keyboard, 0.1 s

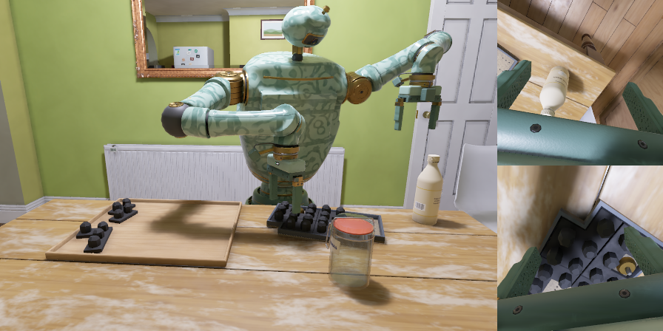R 94 301 770, 0 100 -1, -45 1 90, 100. L 517 125 961, 0 100 0, 98 0 20, 110. Base. Camera 1040, 0 25 97, 100 0 0

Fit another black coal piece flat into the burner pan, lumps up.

R> a26 f1 w6
